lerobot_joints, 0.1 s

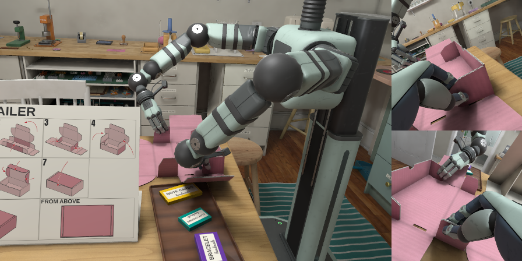R joints 95 17 39 60 -9 -68 -74, 486 -58 799, -51 12 -85, 1 99 13, 0, tips 13 29 105, 18 41 105, 4 43 106, -11 43 103. L joints 105 45 29 100 -3 -48 -95, 360 152 773, -45 -29 -84, -15 96 -25, 0, tips 12 -34 104, 17 -45 106, 3 -46 105, -11 -45 101. Torso joints 658. Base. Camera 514 985 1271, -12 -90 -41, -99 10 6
{"right_j1.pos": 94.9, "right_j2.pos": 16.5, "right_j3.pos": 39.1, "right_j4.pos": 60.3, "right_j5.pos": -9.0, "right_j6.pos": -68.5, "right_j7.pos": -73.8, "right_grip.pos": 0, "right_thumb_x.pos": 12.5, "right_thumb_y.pos": 28.8, "right_thumb_z.pos": 105.5, "right_index_x.pos": 17.6, "right_index_y.pos": 40.8, "right_index_z.pos": 105.0, "right_middle_x.pos": 3.8, "right_middle_y.pos": 42.8, "right_middle_z.pos": 105.7, "right_ring_x.pos": -10.7, "right_ring_y.pos": 43.1, "right_ring_z.pos": 102.8, "left_j1.pos": 104.6, "left_j2.pos": 45.4, "left_j3.pos": 28.5, "left_j4.pos": 100.5, "left_j5.pos": -3.2, "left_j6.pos": -47.9, "left_j7.pos": -94.8, "left_grip.pos": 0, "left_thumb_x.pos": 11.7, "left_thumb_y.pos": -34.3, "left_thumb_z.pos": 104.1, "left_index_x.pos": 17.4, "left_index_y.pos": -44.6, "left_index_z.pos": 105.7, "left_middle_x.pos": 3.4, "left_middle_y.pos": -46.1, "left_middle_z.pos": 104.9, "left_ring_x.pos": -10.6, "left_ring_y.pos": -44.6, "left_ring_z.pos": 101.3, "t1.pos": 658.4, "forward.pos": 0.0, "left.pos": 0.0, "turn_left.pos": 0.0}

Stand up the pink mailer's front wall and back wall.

{"right_j1.pos": 94.6, "right_j2.pos": 16.3, "right_j3.pos": 39.3, "right_j4.pos": 59.8, "right_j5.pos": -8.9, "right_j6.pos": -68.6, "right_j7.pos": -73.8, "right_grip.pos": 0, "right_thumb_x.pos": 16.5, "right_thumb_y.pos": 58.0, "right_thumb_z.pos": 90.4, "right_index_x.pos": 15.6, "right_index_y.pos": 24.2, "right_index_z.pos": 96.9, "right_middle_x.pos": 3.8, "right_middle_y.pos": 38.1, "right_middle_z.pos": 101.5, "right_ring_x.pos": -10.2, "right_ring_y.pos": 37.6, "right_ring_z.pos": 101.3, "left_j1.pos": 104.5, "left_j2.pos": 45.4, "left_j3.pos": 28.3, "left_j4.pos": 100.6, "left_j5.pos": -3.3, "left_j6.pos": -47.6, "left_j7.pos": -95.2, "left_grip.pos": 0, "left_thumb_x.pos": 10.1, "left_thumb_y.pos": -46.3, "left_thumb_z.pos": 99.7, "left_index_x.pos": 16.6, "left_index_y.pos": -34.9, "left_index_z.pos": 102.5, "left_middle_x.pos": 3.3, "left_middle_y.pos": -42.1, "left_middle_z.pos": 103.3, "left_ring_x.pos": -10.5, "left_ring_y.pos": -43.9, "left_ring_z.pos": 101.2, "t1.pos": 658.2, "forward.pos": 0.0, "left.pos": 0.0, "turn_left.pos": 0.0}
